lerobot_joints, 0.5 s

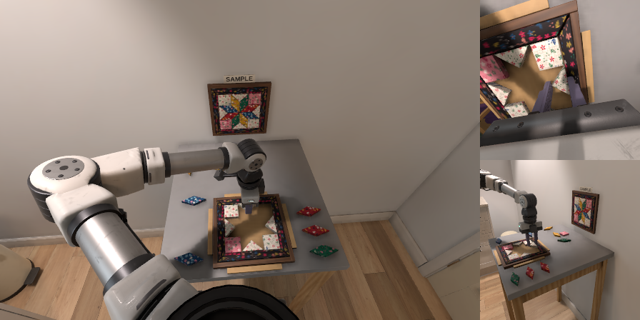R joints -51 94 104 122 94 76 20, 640 -62 33, -1 0 -100, 100 -1 -1, 31. Torso joints 671. Base. Head -4 46. Camera 250 -6 644, 70 -5 -72, -8 -100 0
{"j1.pos": -50.7, "j2.pos": 93.8, "j3.pos": 104.2, "j4.pos": 121.6, "j5.pos": 93.9, "j6.pos": 75.9, "j7.pos": 19.5, "grip.pos": 28, "t1.pos": 670.6, "forward.pos": 0.0, "left.pos": 0.0, "turn_left.pos": 0.0, "pan.pos": -4.4, "tilt.pos": 45.8}

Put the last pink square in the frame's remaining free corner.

{"j1.pos": -50.7, "j2.pos": 93.8, "j3.pos": 104.2, "j4.pos": 121.6, "j5.pos": 93.9, "j6.pos": 75.9, "j7.pos": 19.5, "grip.pos": 52, "t1.pos": 670.6, "forward.pos": 0.1, "left.pos": 0.0, "turn_left.pos": 0.0, "pan.pos": -4.4, "tilt.pos": 45.8}
